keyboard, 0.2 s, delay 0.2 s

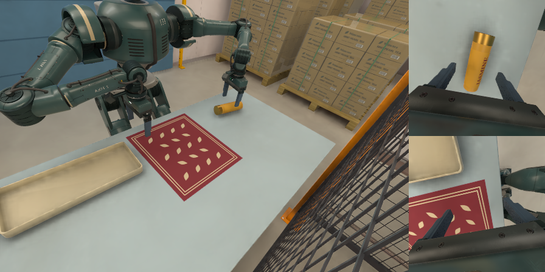R -180 505 606, -1 100 0, -69 -1 72, 110. L 198 495 863, -1 100 0, -53 0 85, 88. Base. Camera 570, 9 65 75, 99 -14 0

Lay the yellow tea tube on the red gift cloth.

L> f18 x18
